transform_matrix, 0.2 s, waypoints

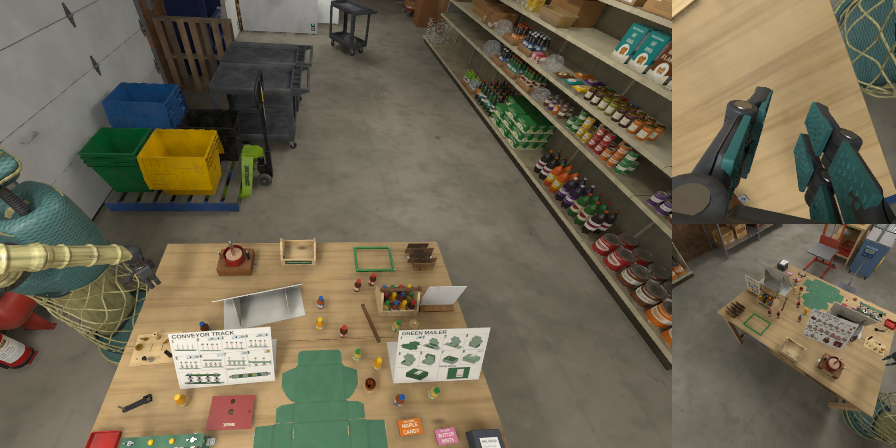R 518 -47 209, -1 0 -100, -86 50 1, 32. Base. Camera 1465 -617 1518, -8 66 -75, 98 18 6
matrix: -0.504 -0.864 -0.008 0.518 -0.864 0.504 0.001 -0.047 0.003 0.008 -1.000 0.209; gripper: 0.032
base: 0.000 0.000 0.000

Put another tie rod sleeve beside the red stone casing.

matrix: -0.504 -0.863 -0.007 0.518 -0.864 0.504 0.000 -0.047 0.004 0.006 -1.000 0.209
base: 0.005 0.000 -0.016
